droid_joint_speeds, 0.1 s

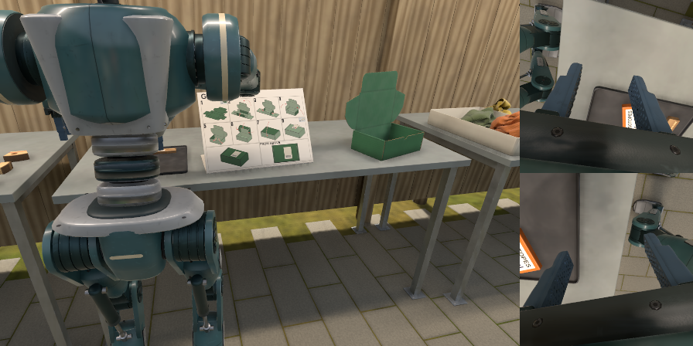R joints 72 16 -87 117 74 -95 -15, 310 4 140, 0 1 -100, -91 -41 0, 77. L joints 84 73 -92 130 85 -86 -27, 335 278 172, -1 -1 -100, 99 10 -1, 51. Torso joints 421. Base. Camera -683 -195 475, 90 -13 -42, -14 -99 1

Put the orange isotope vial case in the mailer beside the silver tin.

[0.00, -0.02, 0.00, -0.08, -0.01, 0.02, -0.05, 0.30, 0.00, 0.00, 0.00, 0.00, 0.00, 0.00, 0.00, 0.53, 0.000, 0.000, 0.000, 0.00]
